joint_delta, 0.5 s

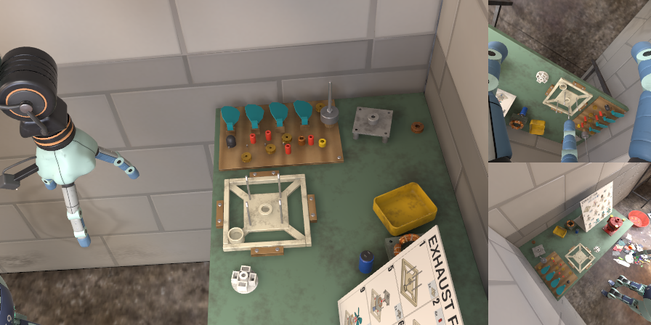R joints -6 -8 112 -1 68 -83, 344 36 321, 0 0 -100, 0 100 0, 142, tips 0 -82 147, 71 41 147, -71 41 147. Torso joints 274. Base. Camera 630 -533 1035, -3 64 -77, 99 -8 -10

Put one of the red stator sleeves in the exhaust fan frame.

R500508521500471500482t500512500i490494500m510494500
